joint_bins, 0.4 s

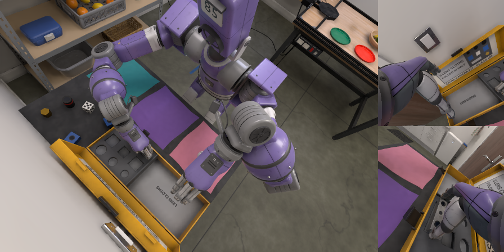R joints 94 33 -60 104 86 -75 -26, 471 -4 881, 0 0 -100, 2 100 0, 85, tips 15 -3 124, 23 96 125, 6 97 125, -10 43 55. L joints 123 48 -43 111 73 -115 50, 493 212 1151, 0 0 -100, -100 0 0, 96, tips 15 12 123, 21 -106 124, 4 -106 125, -13 -107 122. Torso joints 349. Base. Camera 641 188 1663, -44 -13 -89, -64 73 21

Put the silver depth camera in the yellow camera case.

126 129 127 128 127 130 127 187 128 128 128 128 128 128 128 128 128 128 128 128 128 128 128 128 128 128 128 255 128 128 128 128 128 128 128 128 128 128 128 128 128 128 128 128
